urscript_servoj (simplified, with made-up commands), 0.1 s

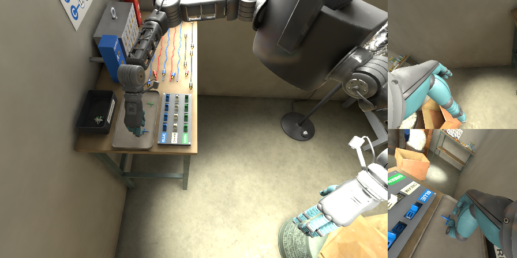R joints 78 45 -87 83 93 -46 -13, 633 -174 20, -2 3 -100, 68 73 1, 6, tips 18 32 107, 18 62 108, 6 43 74, -10 40 66. L joints -11 70 33 133 69 -87 30, 424 393 187, 0 0 -100, -100 0 0, 96, tips 15 12 123, 21 -106 124, 4 -106 125, -13 -107 122. Torso joints 260. Camera 731 234 700, -35 -36 -87, -78 62 5
right: servoj([1.3541, 0.7917, -1.5229, 1.4477, 1.6155, -0.8109, -0.2329])
right: rq_move(240)
right: set_thumb([0.018, 0.032, 0.107])
right: set_index([0.018, 0.062, 0.108])
right: set_middle([0.006, 0.043, 0.074])
right: set_ring([-0.010, 0.040, 0.066])
left: servoj([-0.1940, 1.2234, 0.5749, 2.3131, 1.2034, -1.5151, 0.5227])
left: rq_move(0)
left: set_thumb([0.015, 0.012, 0.123])
left: set_index([0.021, -0.106, 0.124])
left: set_middle([0.004, -0.106, 0.125])
left: set_ring([-0.013, -0.107, 0.122])
set_torso([0.260])

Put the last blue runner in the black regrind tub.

right: servoj([1.3362, 0.7937, -1.5353, 1.4778, 1.5791, -0.7840, -0.1951])
right: rq_move(239)
right: set_index([0.018, 0.061, 0.108])
right: set_middle([0.006, 0.044, 0.073])
right: set_ring([-0.010, 0.041, 0.065])
